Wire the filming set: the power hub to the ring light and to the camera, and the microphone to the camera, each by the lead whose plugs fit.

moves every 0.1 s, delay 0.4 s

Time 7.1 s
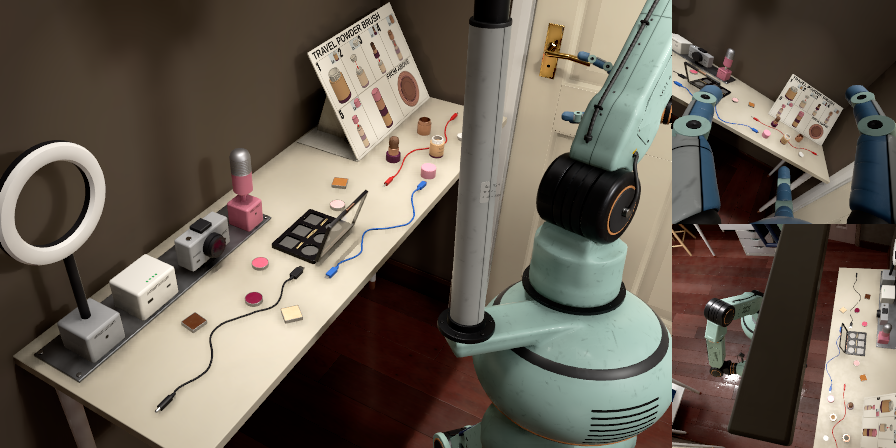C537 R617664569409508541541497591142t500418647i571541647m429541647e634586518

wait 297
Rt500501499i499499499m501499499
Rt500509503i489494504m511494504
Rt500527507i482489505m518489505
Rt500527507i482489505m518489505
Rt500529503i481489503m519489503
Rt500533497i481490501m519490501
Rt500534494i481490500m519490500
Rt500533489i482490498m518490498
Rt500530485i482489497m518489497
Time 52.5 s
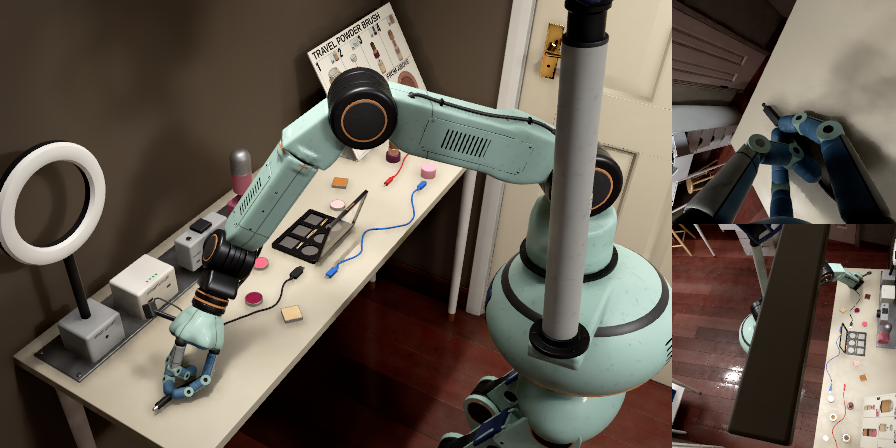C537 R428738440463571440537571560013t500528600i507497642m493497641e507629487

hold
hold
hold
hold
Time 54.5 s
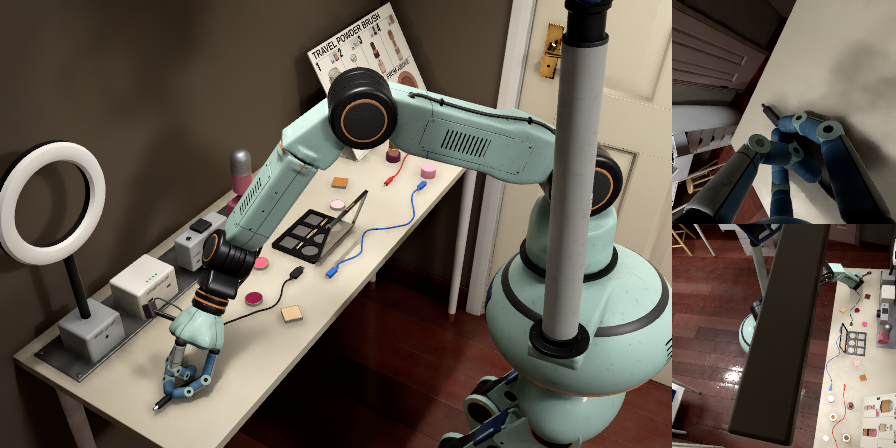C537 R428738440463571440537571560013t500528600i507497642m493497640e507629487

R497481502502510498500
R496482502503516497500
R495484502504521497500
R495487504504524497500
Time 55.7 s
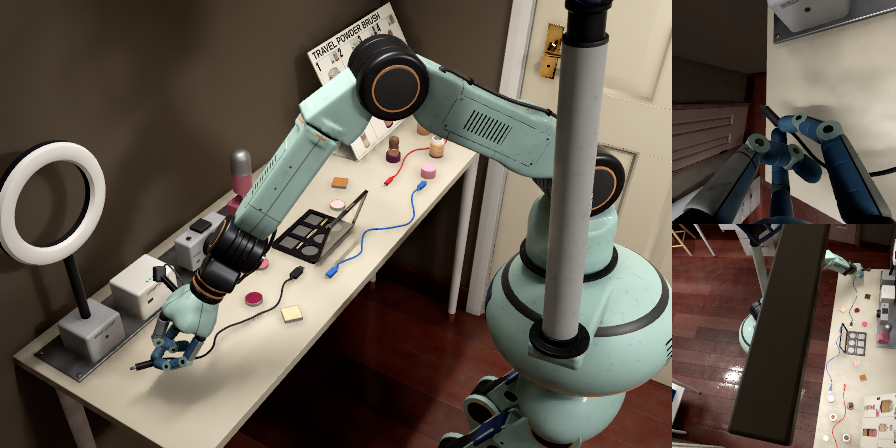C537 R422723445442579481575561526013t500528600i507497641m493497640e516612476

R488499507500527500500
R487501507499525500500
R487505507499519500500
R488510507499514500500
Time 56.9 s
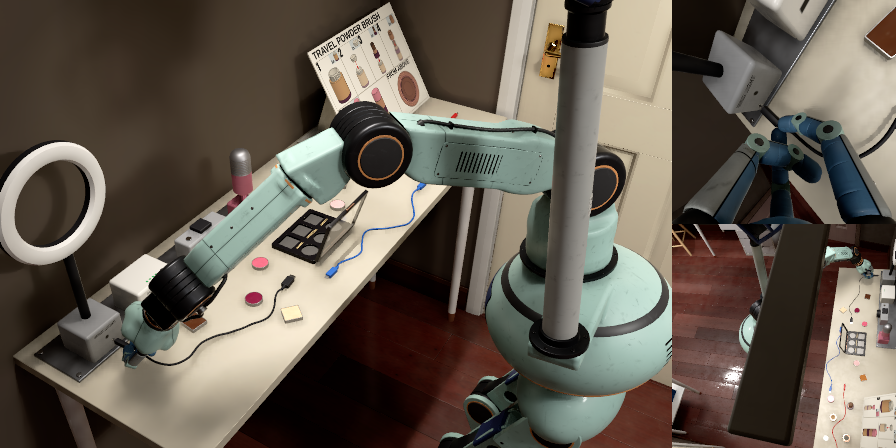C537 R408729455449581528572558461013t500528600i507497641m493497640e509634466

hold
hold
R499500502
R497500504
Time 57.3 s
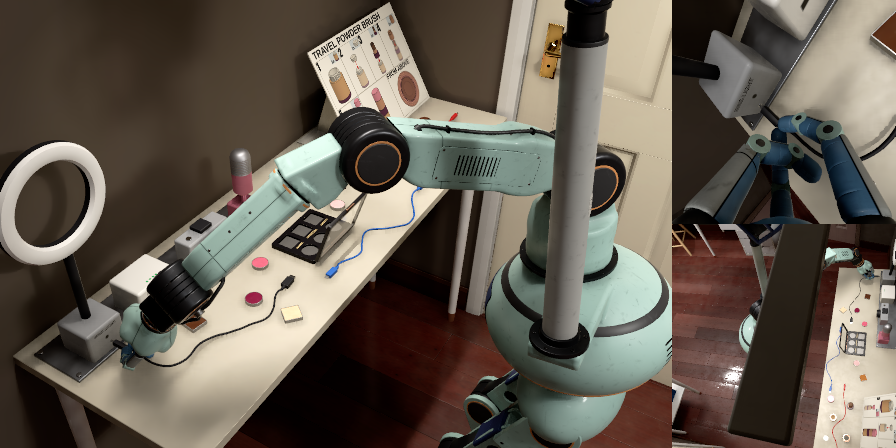C537 R408729455448581528571559461013t500528600i507497641m493497640e509634466

R496501505
R495501504
R495500503
R496499502
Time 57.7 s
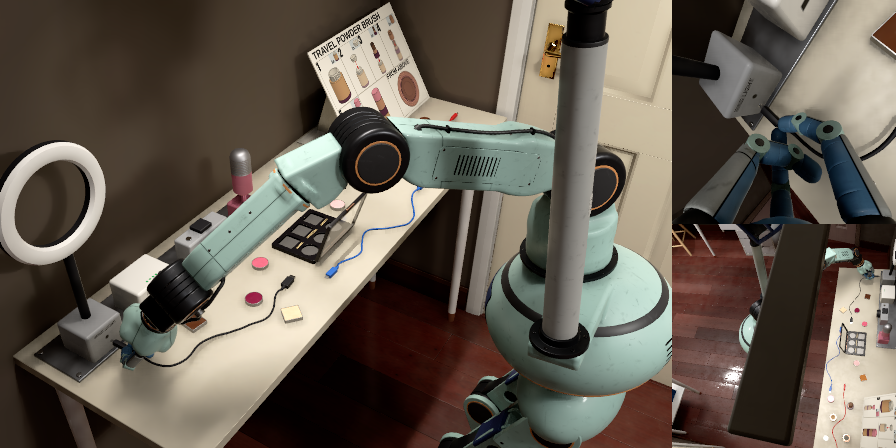C537 R407729456448581528571559461013t500528600i507497641m493497640e508634466

R497499501
R497499502
R497500503
R496500503
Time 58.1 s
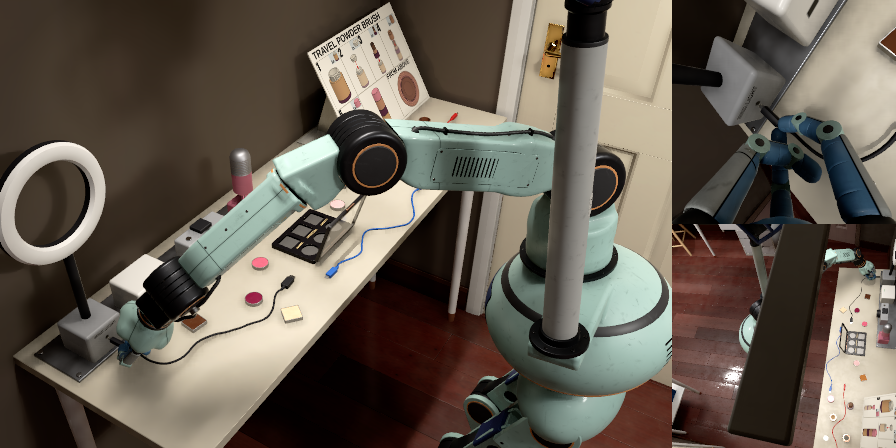C537 R405730457449581528571558461013t500528600i507497641m493497640e508636467

R495499503
R495499504
hold
R496500503
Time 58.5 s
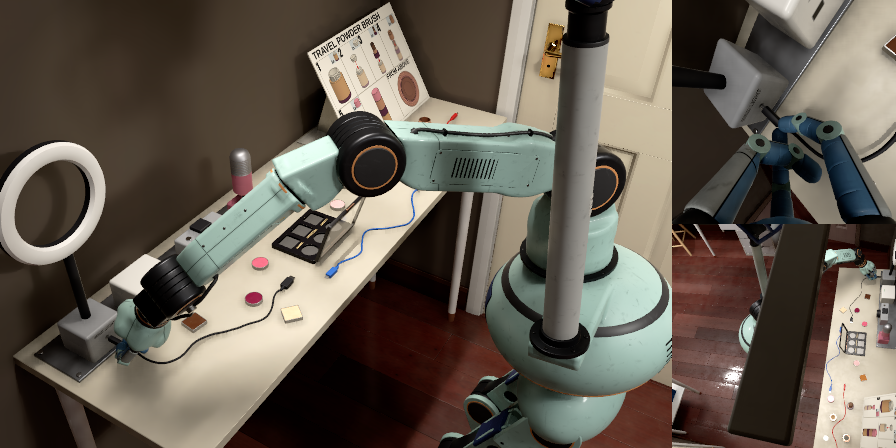C537 R404729458449581528571558461012t500528600i507498641m493499640e508637467

hold
Rt500500502
Rt500500499
hold
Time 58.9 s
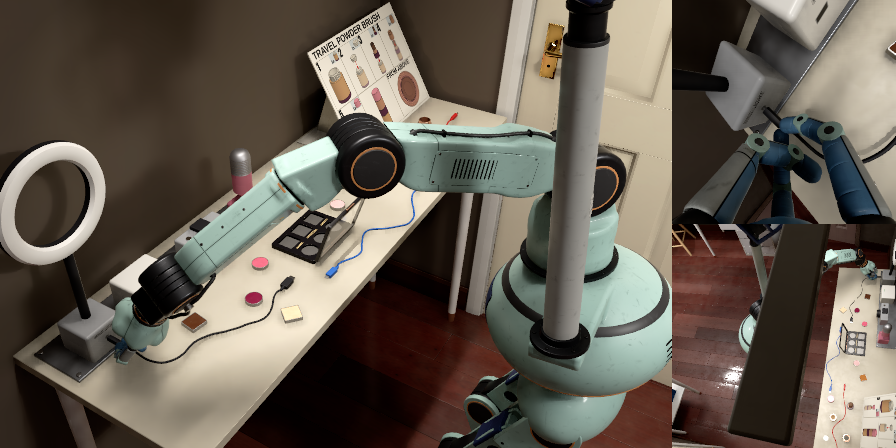C537 R404729458449581528571558461012t500528600i507500642m493501641e507637467

R495499504t500500499
R493498505
R492498506t500500501
R491499507
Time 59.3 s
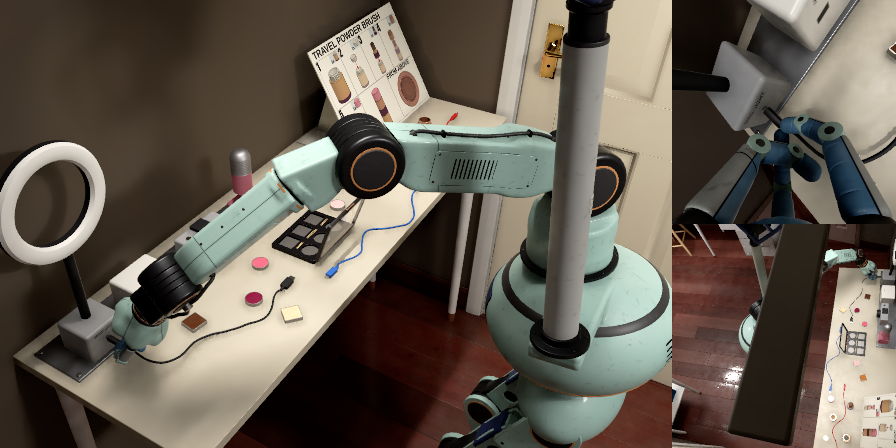C537 R403729458449581528571558461012t500528600i507500642m493501641e507638467

R490499508
R492499507
R492499506
hold
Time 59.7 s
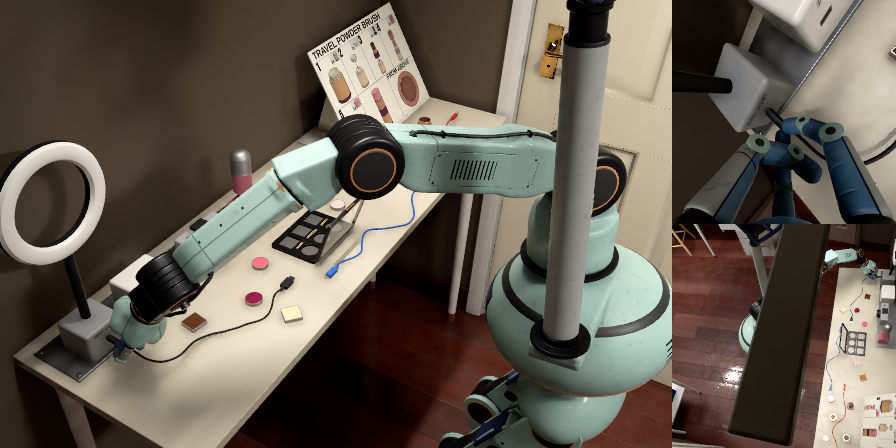C537 R402728459449581528571558461013t500528600i507502642m492503641e507639468

R493501505
hold
hold
R497502502
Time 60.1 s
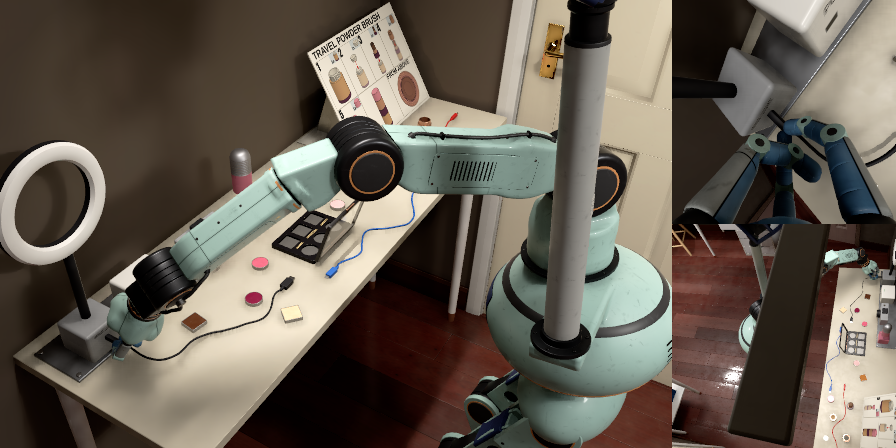C537 R401728460449582528572558461014t500528600i506505643m492506642e507639468

R501503498
R504504496
R505503496
R504502497
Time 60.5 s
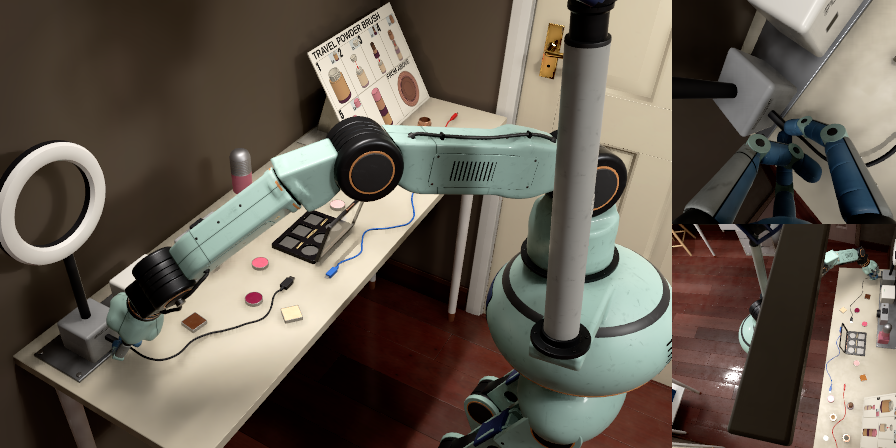C537 R402728460449581528572558461014t500528600i506504642m492505642e507639468

hold
hold
hold
hold
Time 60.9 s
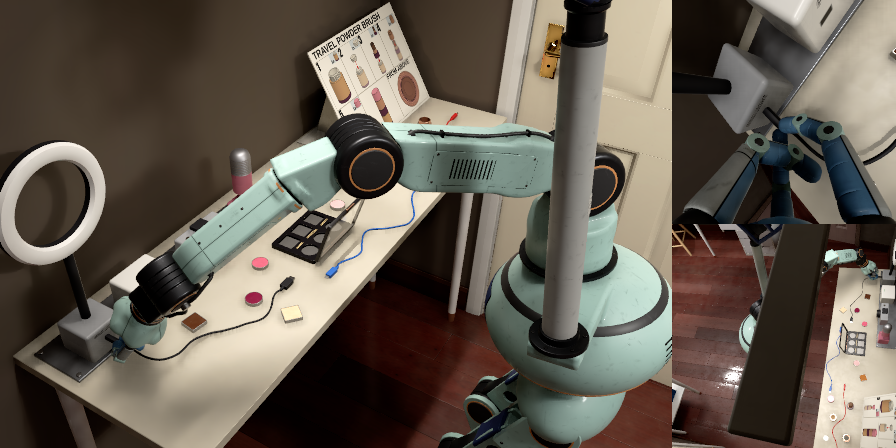C537 R403729459448581528571559461013t500528600i507497641m492497640e507638468

Rt500500499i507504503m493504503
Ri509505502m491505502
Rt500500501i508505500m492505500
Ri509507501m490507502
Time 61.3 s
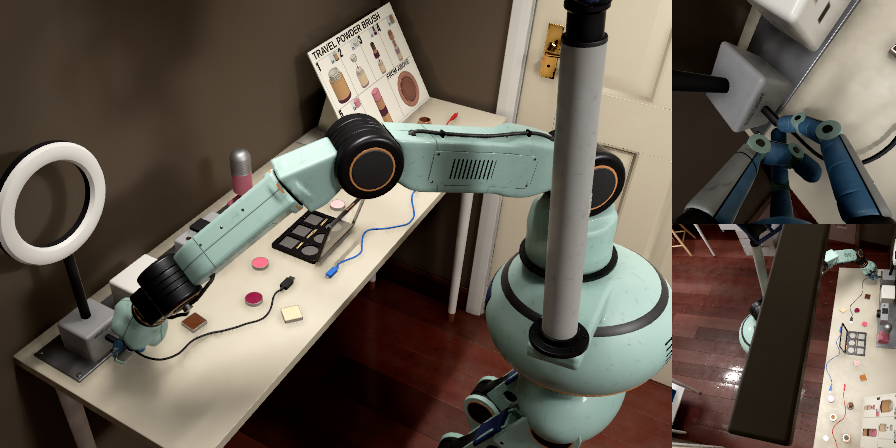C537 R403729458448581528571559461013t500528600i507496641m493497640e507638467

Rt500500502i506508504m494507504
Ri503507504m498506504
Rt500500501i499505503m501504503
Rm502502502
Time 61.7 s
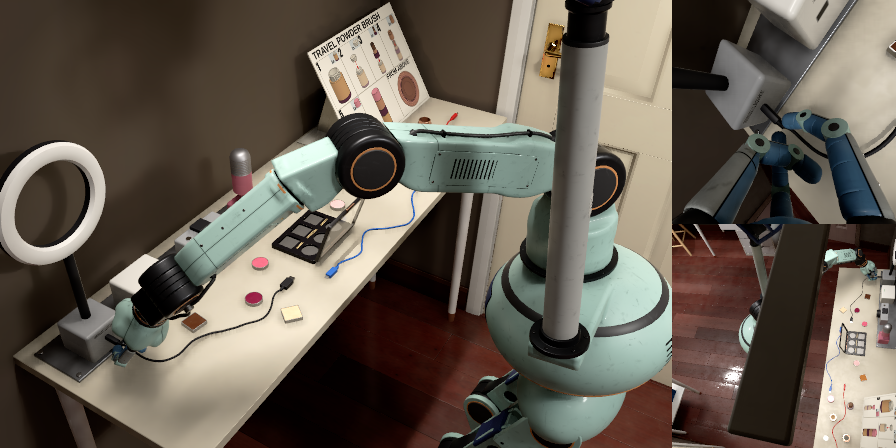C537 R404729458448581528571559461022t500528600i514500642m485501641e507637467

Rt500500498m502501501
hold
Ri499500500
hold
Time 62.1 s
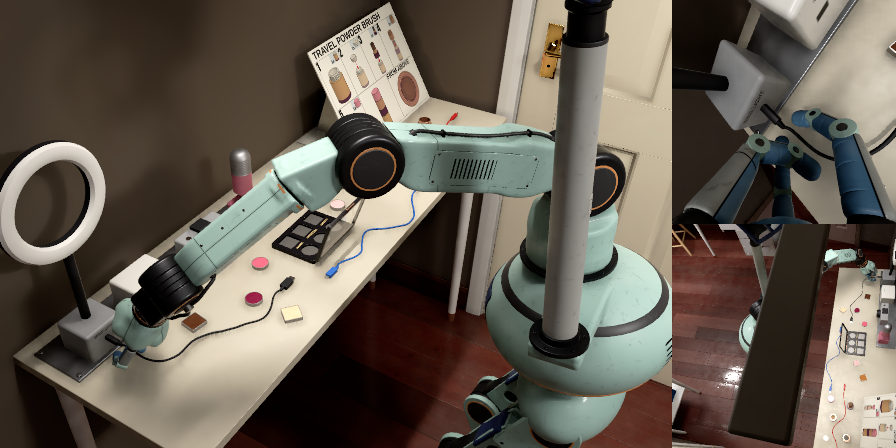C537 R403729458448581528571559461030t500528602i518509646m482509646e507637467

hold
Rt500500501
Rt500500502
hold
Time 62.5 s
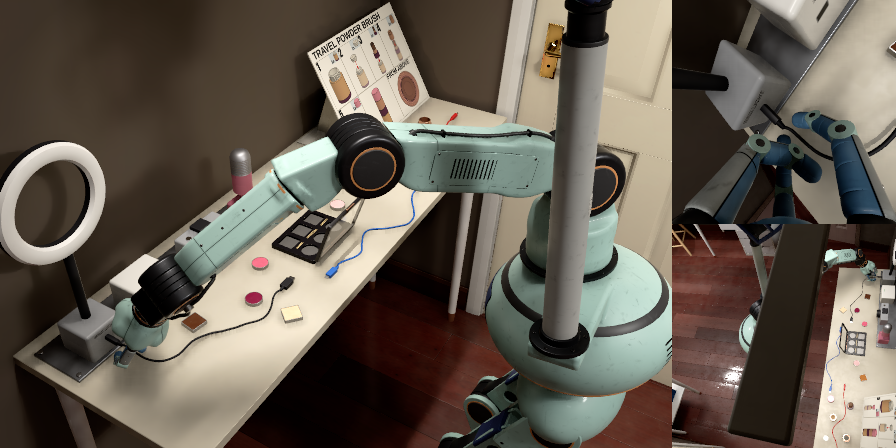C537 R403729458448581528571559461028t500528600i517509646m483509646e507637467

hold
R502495498t500500501
R506491497
R510487497499502499500
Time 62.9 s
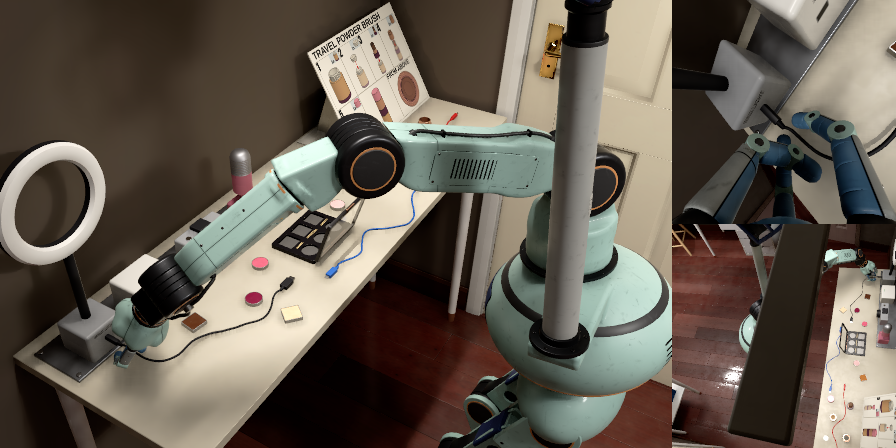C537 R403729458448581528571559461028t500528601i517509646m483509646e507637467

R514486499499505499500
R519487503499509498500
R523489507498513498500
R526492513497519497500
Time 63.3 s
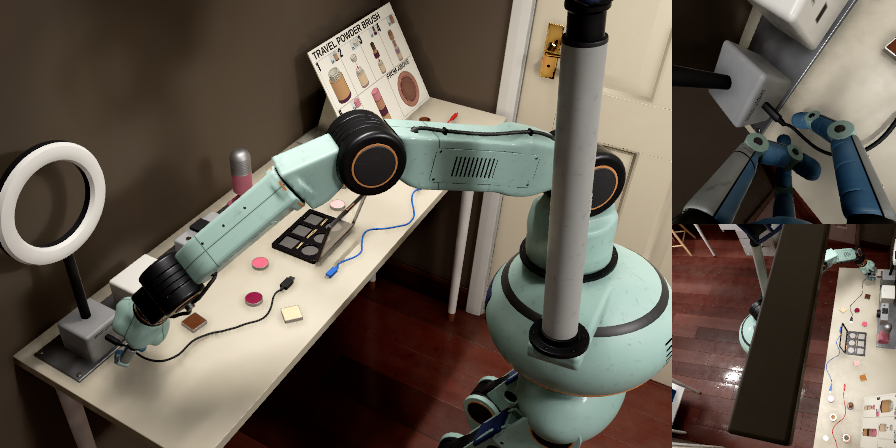C537 R406726457449581528571558460028t500528602i517509646m483509646e509633467

R529496518497523497500
R531499521498526497500
R532499523498528497500
R531500523499529497500
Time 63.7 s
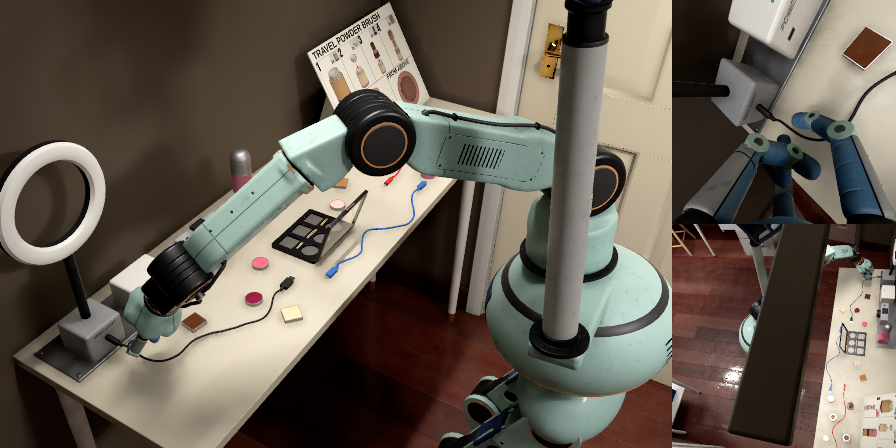C537 R414721459455583533565556448028t500528603i517509646m483509646e512625467

R531501524500529497500
R531501524501529497500
R532501524502530498500
R531501523504529498500
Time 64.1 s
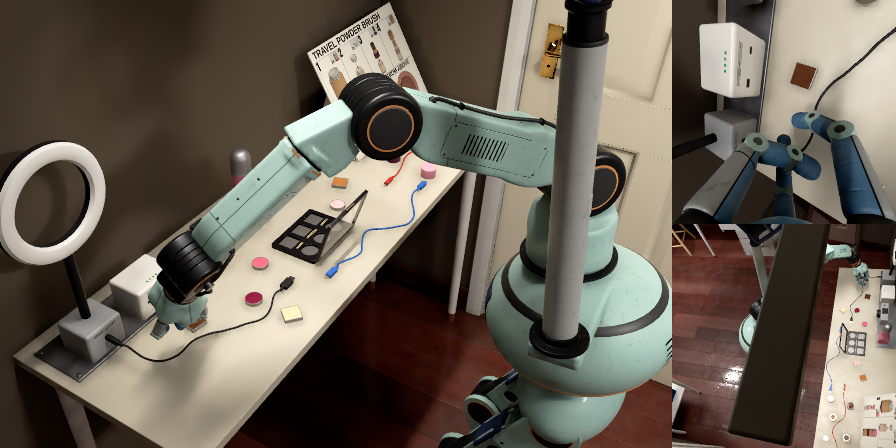C537 R430721470476586545538551423028t500528603i517509646m483509646e513621469

R531501523505529497500
R530501523505529498500
R530501523506528498500
R530502523507527497500
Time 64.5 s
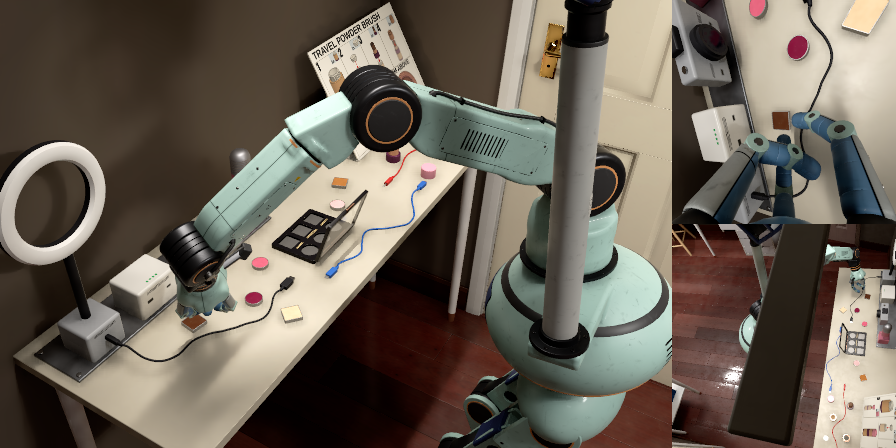C537 R442721480496586552508552415028t500528603i517509646m483509646e512620472

R528504522507526497500
R525507520507523497500
R522509518507519497500
R518513514505513498500
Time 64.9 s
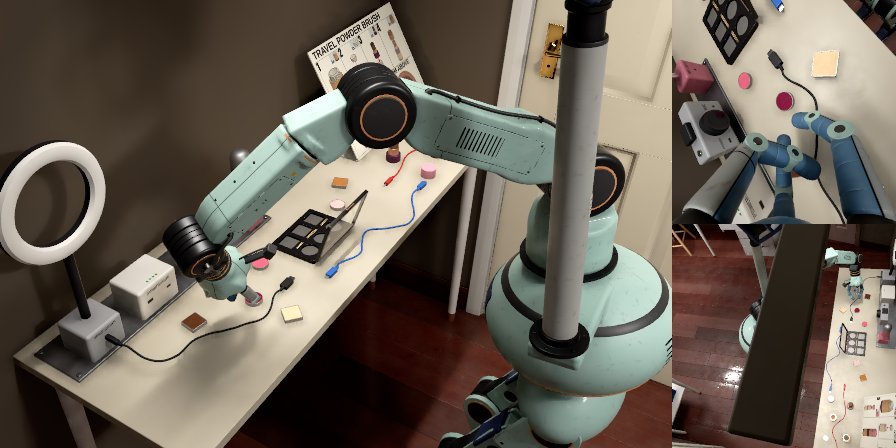C537 R456721490521581555475558423028t500528603i516509646m483509646e511622477

R513516511503508499500
R509516508502505499500
R505513505
R502507503
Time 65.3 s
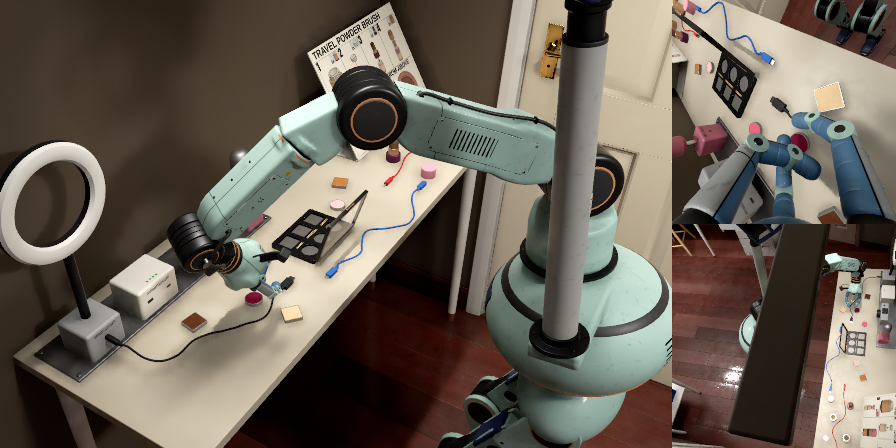C537 R468725499542574552454567441028t500528602i516509646m483509646e508626481

R501502501
hold
hold
hold
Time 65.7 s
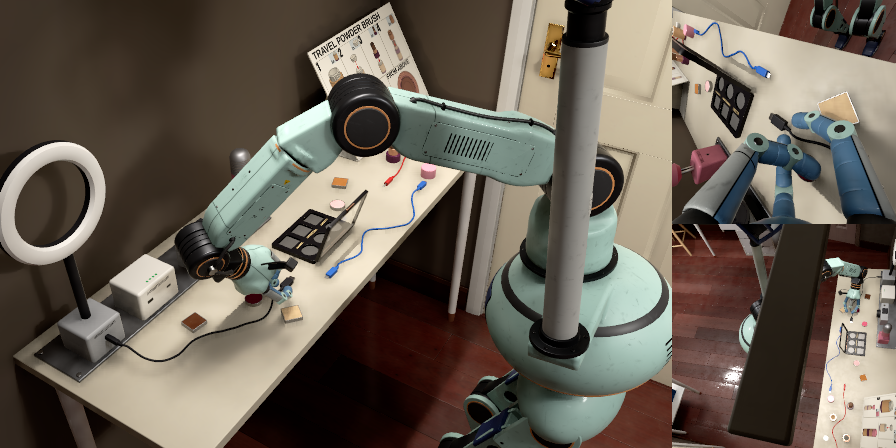C537 R470731501545573552452569445028t500528603i516509646m483509646e507629483

hold
R498508504500501500500
R496515509500502501500
R497514512
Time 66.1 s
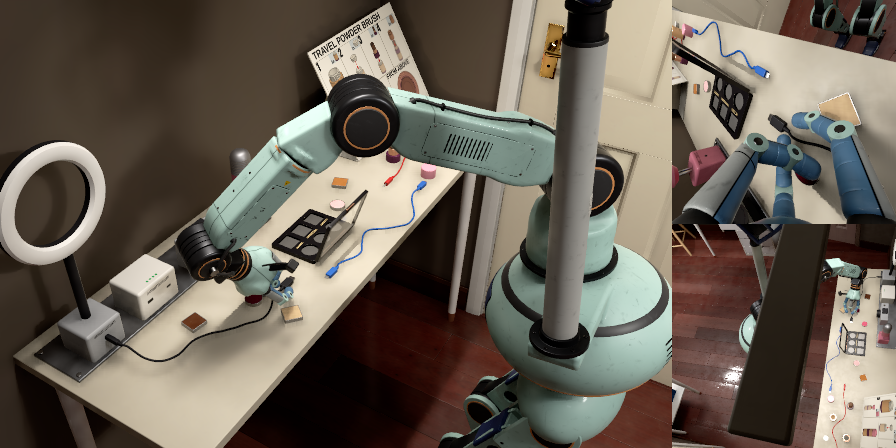C537 R470731501545573552452568445028t500528602i516509646m483509646e507629483

R499508511
R500507507
R500507503
hold
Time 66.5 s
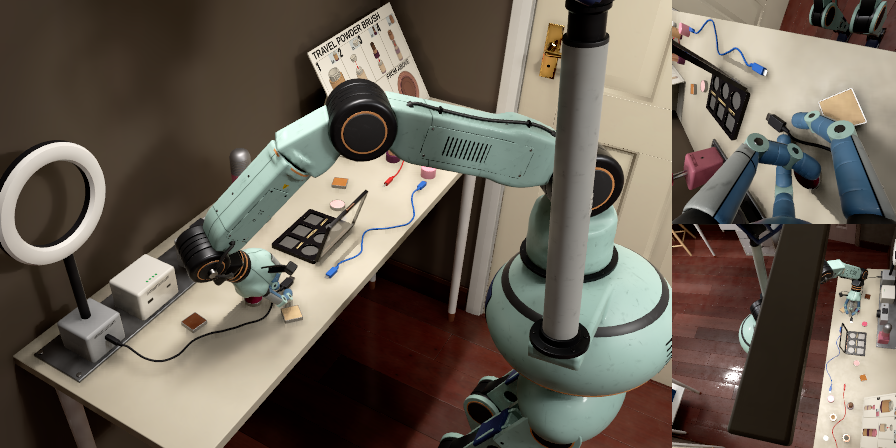C537 R469735504545573551451568446028t500528603i516509646m483509646e506633484

R500503500i500503501m499503502
Ri501506502m499506503
Ri501509503m498509504
Ri501512503m497511504
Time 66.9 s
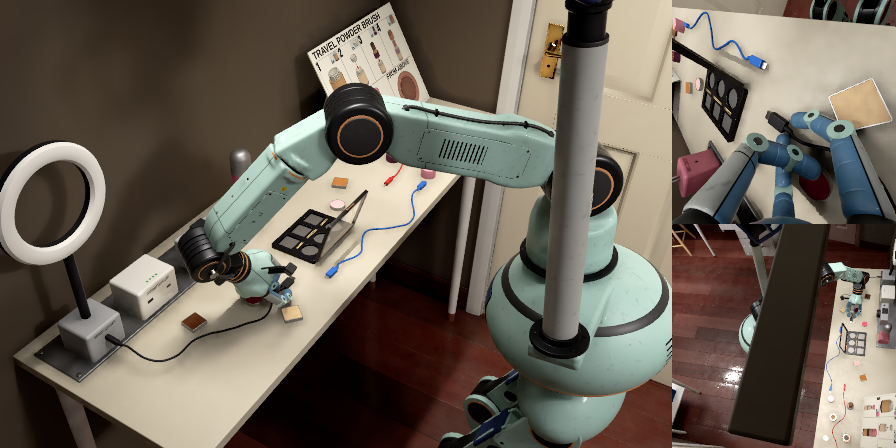C537 R469737506545573551451568446026t500528602i516507646m484507646e505634485

Ri500514503m496514503
Ri501515502m494515503
hold
R500505500499500500500
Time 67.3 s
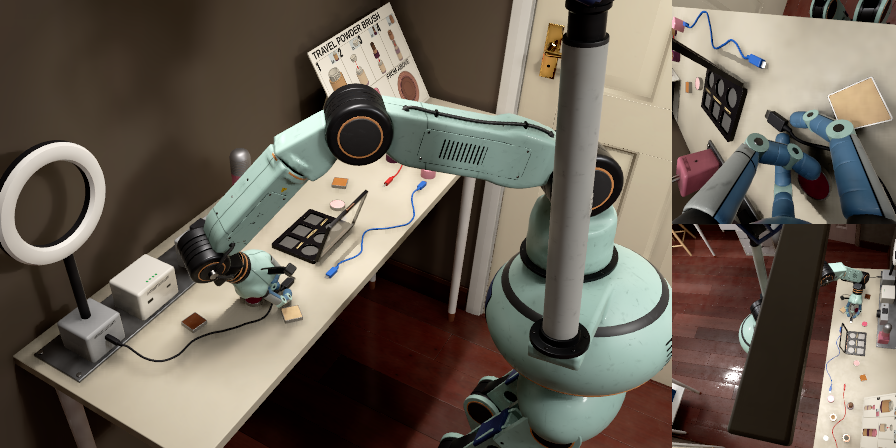C537 R469737506545573551451568446026t500528603i517507647m485507647e505634485

hold
hold
hold
hold
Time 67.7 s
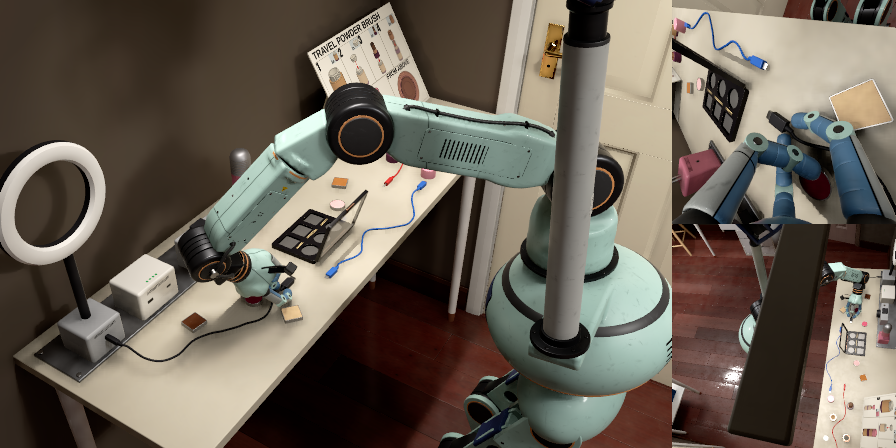C537 R469736506545573551451568446027t500528603i516510647m484509647e505634485

hold
hold
hold
hold
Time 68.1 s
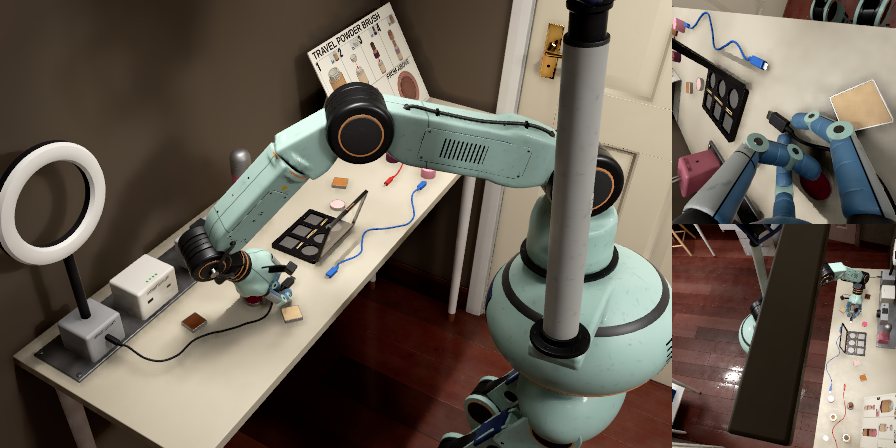C537 R469736506545573551451568445028t500528602i516510647m484510647e505634485

hold
hold
hold
hold
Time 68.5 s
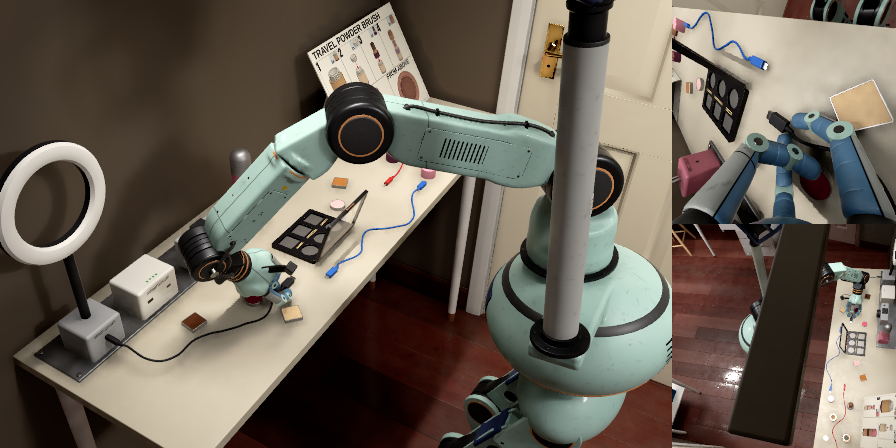C537 R469736506545573551451568445027t500528603i516510647m484510647e505634485

hold
hold
hold
hold
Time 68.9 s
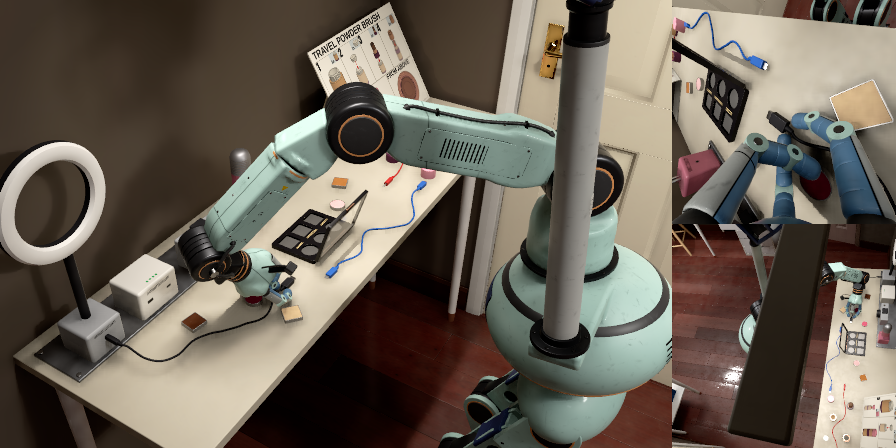C537 R469736506545573551451568445028t500528602i516510647m484510647e505634485

hold
hold
hold
hold
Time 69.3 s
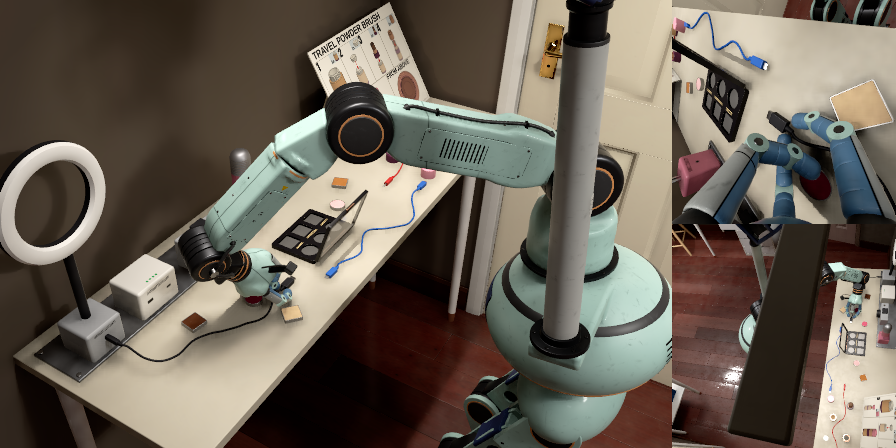C537 R469736506545573551451568445028t500528603i516510647m484510647e505634485

hold
hold
hold
hold
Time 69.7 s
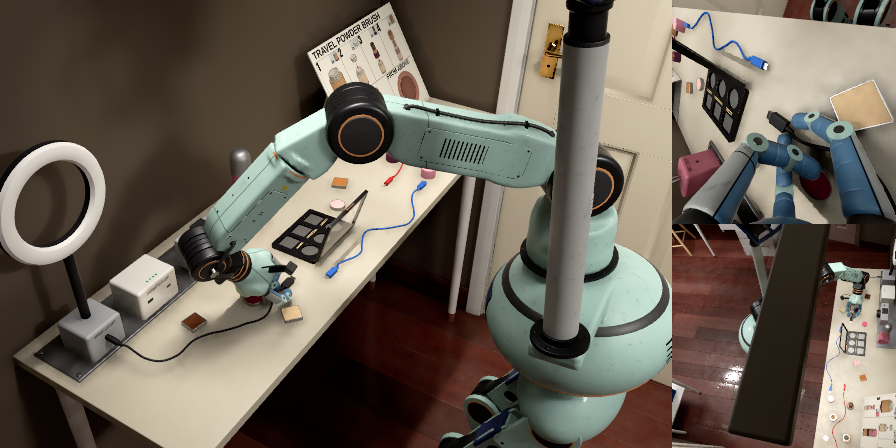C537 R469736506545573551451568445028t500528602i516510647m484510647e505634485

hold
hold
hold
hold
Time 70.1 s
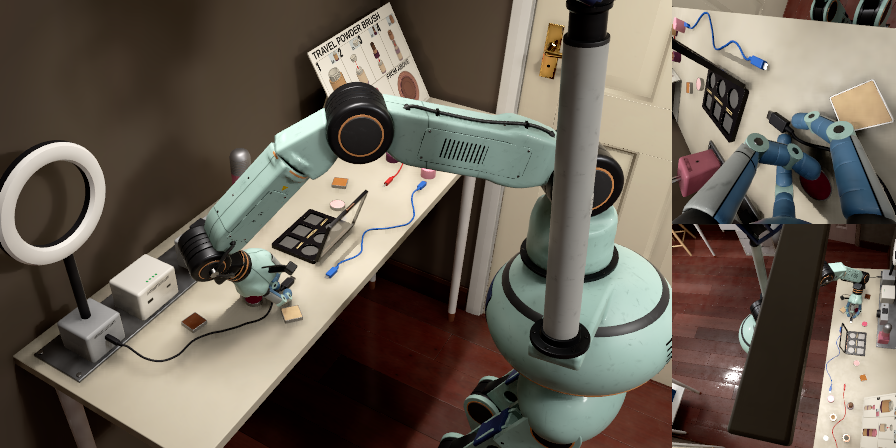C537 R469736506545573551451568445028t500528602i516510647m484510647e505634485

hold
hold
hold
hold
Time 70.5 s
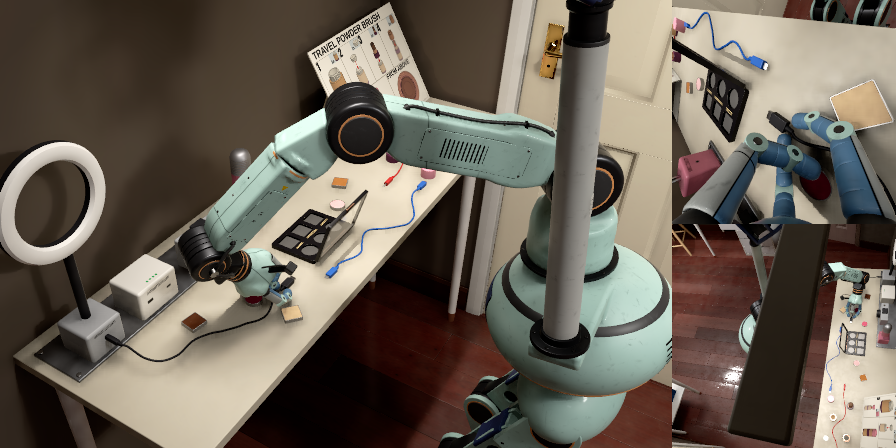C537 R469736506545573551451568445028t500528603i516510647m484510647e505634485

hold
Ri497498500m503498500
Ri486491493m514491493
hold
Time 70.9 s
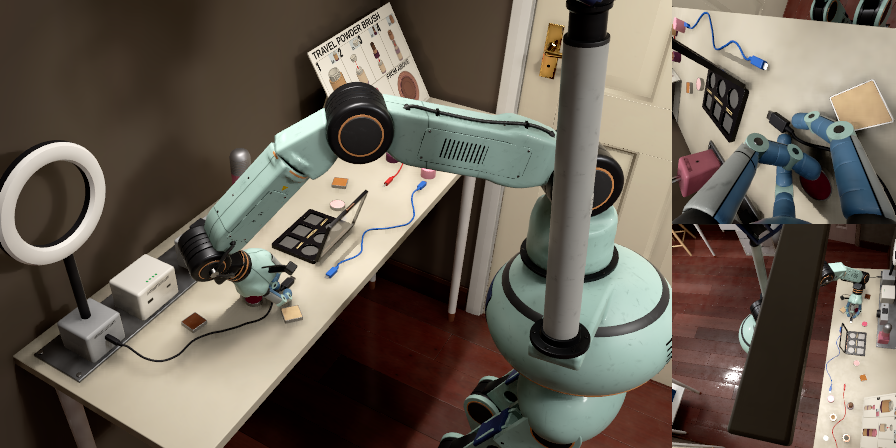C537 R469736506545573551451568445028t500528602i516510647m484510647e505634485

hold
Ri492497496m508497496
Ri491498496m509497496
Rt500500498i491497495m510496495
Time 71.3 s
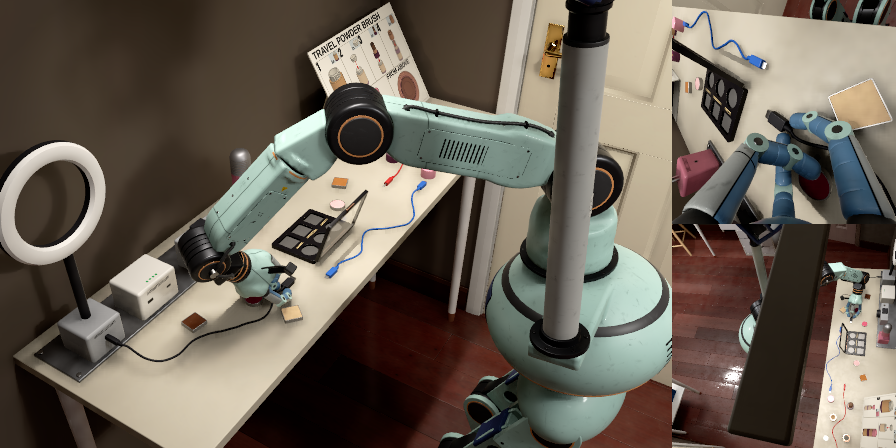C537 R469738506545573551451568445016t500528603i509504644m491504644e505635485

Ri491497495
Rt500500498i490497495m510496494
hold
hold
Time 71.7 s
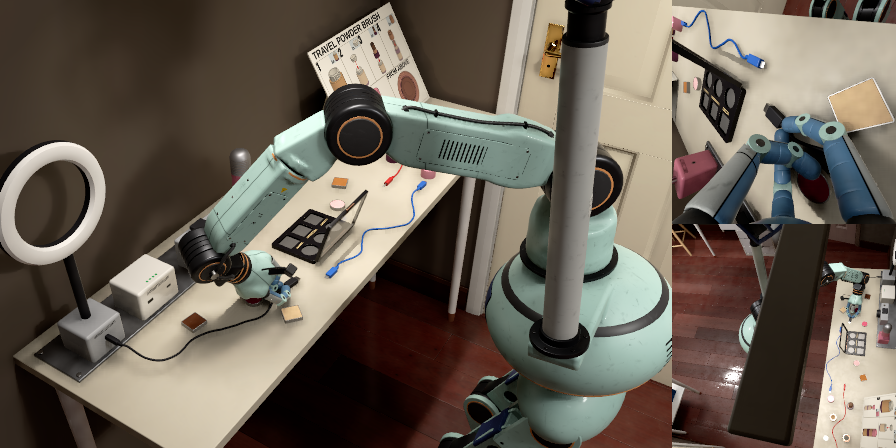C537 R469738506545574550451568445013t500528602i508501643m492501643e505634486

hold
hold
hold
Rt500500502i487498491m513498492
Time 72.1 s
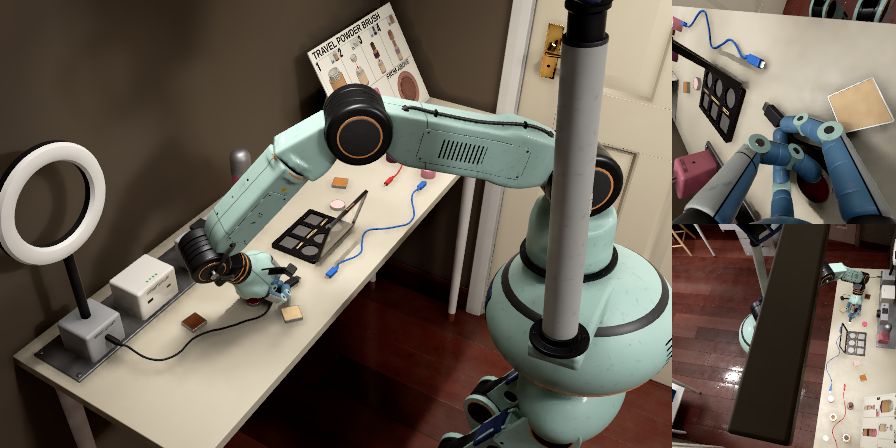C537 R469738506545574550451568445013t500528600i507499642m492500643e505634486

Ri484496489m517496489
Rt500500499i485496490m516496490
Ri485497491
Ri485498491
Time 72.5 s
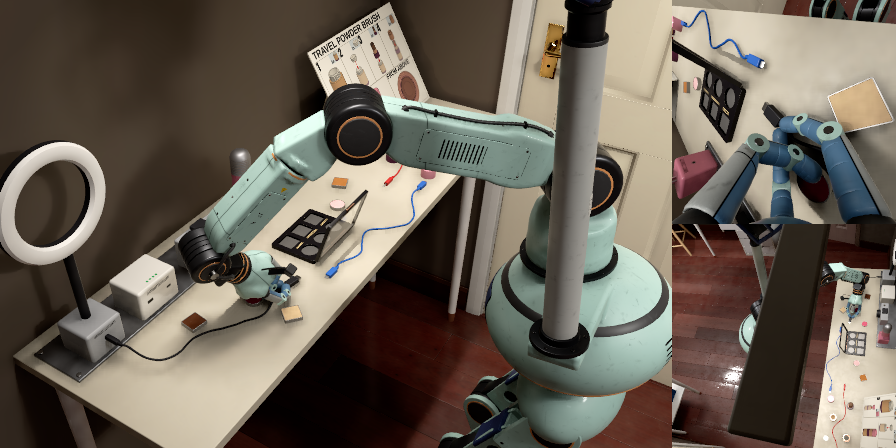C537 R469738506545574550451568445013t500528600i507499642m492500643e505634486

hold
Rt500500501m514498492
hold
hold
